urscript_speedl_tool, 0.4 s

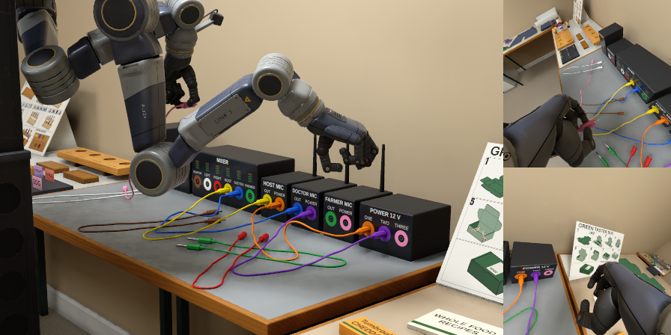R 182 294 1400, 15 97 19, 99 -14 -7, 12, tips 17 28 106, 17 66 107, 7 43 74, -10 40 66, -22 39 59. L -140 213 1692, 30 95 -2, 67 -23 -70, 0, tips 18 -36 105, 19 -58 108, 6 -45 63, -10 -42 56, -22 -41 51. Base. Camera 504, 0 20 98, 100 0 0

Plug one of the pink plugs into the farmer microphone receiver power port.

speedl(in_tool([0.001, 0.000, 0.000, 0.00, 0.00, 0.00]), a=5) # right
rq_move(222) # right
set_thumb([0.000, 0.000, 0.000]) # right
set_index([0.000, 0.000, 0.000]) # right
set_middle([0.000, 0.000, 0.000]) # right
set_ring([0.000, 0.000, 0.000]) # right
set_little([0.000, 0.000, 0.000]) # right
speedl(in_tool([0.001, -0.002, -0.006, -0.16, -0.03, 0.10]), a=5) # left
rq_move(255) # left
set_thumb([0.000, 0.000, 0.000]) # left
set_index([0.000, 0.000, 0.000]) # left
set_middle([0.000, 0.000, 0.000]) # left
set_ring([0.000, 0.000, 0.000]) # left
set_little([0.000, 0.000, 0.000]) # left
set_base([0.000, 0.000, 0.000])
